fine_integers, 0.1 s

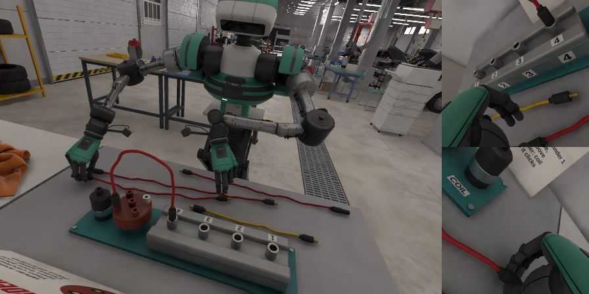R 531 -387 30, 2 -18 -98, 99 12 0, 13, tips 15 33 124, 23 61 126, 7 61 125, -10 43 56, -22 42 51. L 445 69 75, -7 15 -99, -89 -46 -1, 30, tips 15 -24 124, 24 -70 126, 6 -70 125, -10 -40 66, -22 -39 60. Base. Camera 989 176 523, -86 -19 -48, -28 95 11
53133,-38749,2951,19861,22463,-1863,1268,1504,3348,12427,2297,6117,12551,679,6115,12456,-1043,4278,5596,-2186,4180,5077,44503,6871,7489,-26052,15753,2039,3044,1489,-2426,12424,2396,-6975,12575,632,-6965,12498,-994,-3993,6586,-2159,-3929,5973,0,0,0

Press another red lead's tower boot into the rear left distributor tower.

53149,-40924,2911,19876,22454,-1854,0,1716,5846,11428,2130,4810,12052,599,4913,11964,-1013,4246,5600,-2117,4098,5158,45153,5866,7570,-26058,15780,1999,3041,1489,-2360,12446,2395,-6969,12577,632,-7038,12512,-994,-3992,6594,-2141,-3931,5981,9,11,2
